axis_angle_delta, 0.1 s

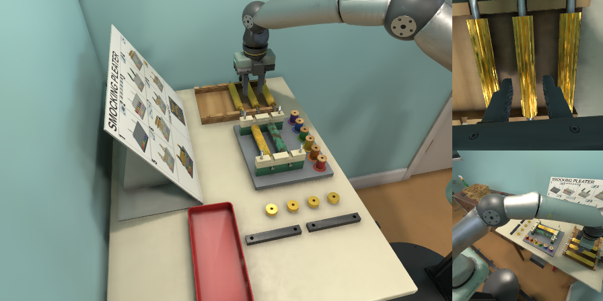R 505 -510 51, 0 0 -100, -100 0 0, 35. Camera 761 275 612, -15 -69 -71, -98 22 -1

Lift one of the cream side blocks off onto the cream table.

position: 0.3 2.0 3.3; rotation: 0.00 0.00 1.00 17.9
